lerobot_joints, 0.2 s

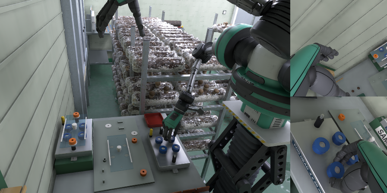R joints -13 72 -42 129 10 -34 44, 259 -192 54, -1 1 -100, 86 52 -1, 30, tips 15 24 125, 24 69 125, 6 69 125, -10 42 56, -22 42 51. L joints 121 5 -86 61 -97 91 -124, 533 -51 606, 0 0 -100, -100 0 0, 96, tips 15 12 123, 21 -106 124, 4 -106 125, -13 -107 122, -28 -104 102. Torso joints 447. Base. Camera 603 526 720, -22 -85 -48, -97 22 6
{"right_j1.pos": -12.9, "right_j2.pos": 71.5, "right_j3.pos": -42.1, "right_j4.pos": 128.8, "right_j5.pos": 9.8, "right_j6.pos": -34.0, "right_j7.pos": 44.0, "right_grip.pos": 32, "right_thumb_x.pos": 14.5, "right_thumb_y.pos": 24.1, "right_thumb_z.pos": 124.6, "right_index_x.pos": 23.9, "right_index_y.pos": 69.4, "right_index_z.pos": 124.9, "right_middle_x.pos": 6.2, "right_middle_y.pos": 69.4, "right_middle_z.pos": 124.9, "right_ring_x.pos": -10.3, "right_ring_y.pos": 41.6, "right_ring_z.pos": 56.3, "right_little_x.pos": -21.9, "right_little_y.pos": 41.6, "right_little_z.pos": 51.2, "left_j1.pos": 121.1, "left_j2.pos": 5.2, "left_j3.pos": -85.6, "left_j4.pos": 61.1, "left_j5.pos": -97.0, "left_j6.pos": 90.6, "left_j7.pos": -124.5, "left_grip.pos": 100, "left_thumb_x.pos": 15.0, "left_thumb_y.pos": 12.0, "left_thumb_z.pos": 123.1, "left_index_x.pos": 21.1, "left_index_y.pos": -105.7, "left_index_z.pos": 124.2, "left_middle_x.pos": 3.9, "left_middle_y.pos": -106.2, "left_middle_z.pos": 125.3, "left_ring_x.pos": -12.6, "left_ring_y.pos": -106.9, "left_ring_z.pos": 121.5, "left_little_x.pos": -28.1, "left_little_y.pos": -104.4, "left_little_z.pos": 102.2, "t1.pos": 446.8, "forward.pos": 0.0, "left.pos": 0.0, "turn_left.pos": 0.0}

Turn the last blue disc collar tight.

{"right_j1.pos": -24.2, "right_j2.pos": 57.1, "right_j3.pos": -33.1, "right_j4.pos": 131.7, "right_j5.pos": -8.1, "right_j6.pos": -55.1, "right_j7.pos": 64.7, "right_grip.pos": 16, "right_thumb_x.pos": 17.6, "right_thumb_y.pos": 39.5, "right_thumb_z.pos": 120.9, "right_index_x.pos": 23.0, "right_index_y.pos": 61.5, "right_index_z.pos": 123.9, "right_middle_x.pos": 6.2, "right_middle_y.pos": 63.8, "right_middle_z.pos": 123.2, "right_ring_x.pos": -10.4, "right_ring_y.pos": 42.6, "right_ring_z.pos": 55.8, "right_little_x.pos": -21.5, "right_little_y.pos": 41.6, "right_little_z.pos": 51.0, "left_j1.pos": 121.1, "left_j2.pos": 5.5, "left_j3.pos": -85.6, "left_j4.pos": 61.3, "left_j5.pos": -97.0, "left_j6.pos": 90.6, "left_j7.pos": -124.4, "left_grip.pos": 100, "left_thumb_x.pos": 15.0, "left_thumb_y.pos": 12.0, "left_thumb_z.pos": 123.1, "left_index_x.pos": 21.1, "left_index_y.pos": -105.7, "left_index_z.pos": 124.2, "left_middle_x.pos": 3.9, "left_middle_y.pos": -106.2, "left_middle_z.pos": 125.3, "left_ring_x.pos": -12.6, "left_ring_y.pos": -106.9, "left_ring_z.pos": 121.5, "left_little_x.pos": -28.1, "left_little_y.pos": -104.4, "left_little_z.pos": 102.2, "t1.pos": 447.0, "forward.pos": -0.1, "left.pos": 0.0, "turn_left.pos": 0.0}
